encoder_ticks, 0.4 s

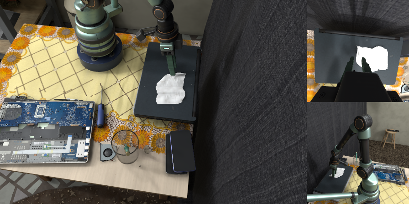R joints -26 2 142 25 -20, 282 135 92, 16 8 -98, 71 -70 6, 24. Camera 721 -254 802, -44 30 -85, 59 81 -2
1756,2076,3662,2336,1822,24

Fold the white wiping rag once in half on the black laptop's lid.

1855,2124,3494,2563,1788,24
